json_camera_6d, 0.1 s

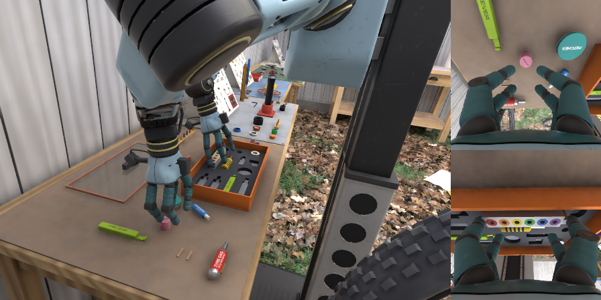R -9 9 877, 31 90 29, 28 -38 88, 112, tips 19 -68 129, 19 69 129, -19 48 135, -19 -49 135. L -110 128 581, 7 93 37, 32 -37 87, 32, tips 18 24 131, 19 -24 131, -19 -24 131, -19 24 131. Base. Camera 422, 8 -90 -42
{"right": {"position": [-0.009, 0.009, 0.877], "rotation": [-0.908, 0.192, 0.373, 0.280, -0.384, 0.880], "gripper": 0.112, "thumb": [0.019, -0.068, 0.129], "index": [0.019, 0.069, 0.129], "middle": [-0.019, 0.048, 0.135], "ring": [-0.019, -0.049, 0.135]}, "left": {"position": [-0.110, 0.128, 0.581], "rotation": [-0.944, -0.064, 0.325, 0.325, -0.373, 0.869], "gripper": 0.032, "thumb": [0.018, 0.024, 0.131], "index": [0.019, -0.024, 0.131], "middle": [-0.019, -0.024, 0.131], "ring": [-0.019, 0.024, 0.131]}, "base": [0.000, 0.000, 0.000]}

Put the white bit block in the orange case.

{"right": {"position": [-0.010, 0.012, 0.879], "rotation": [-0.908, 0.191, 0.372, 0.280, -0.382, 0.880], "gripper": 0.106, "thumb": [0.019, -0.057, 0.133], "index": [0.019, 0.050, 0.135], "middle": [-0.019, 0.048, 0.135], "ring": [-0.019, -0.048, 0.135]}, "left": {"position": [-0.110, 0.128, 0.581], "rotation": [-0.944, -0.064, 0.325, 0.325, -0.373, 0.869], "gripper": 0.032, "thumb": [0.018, 0.024, 0.131], "index": [0.019, -0.024, 0.131], "middle": [-0.019, -0.024, 0.131], "ring": [-0.019, 0.024, 0.131]}, "base": [0.000, 0.000, 0.000]}
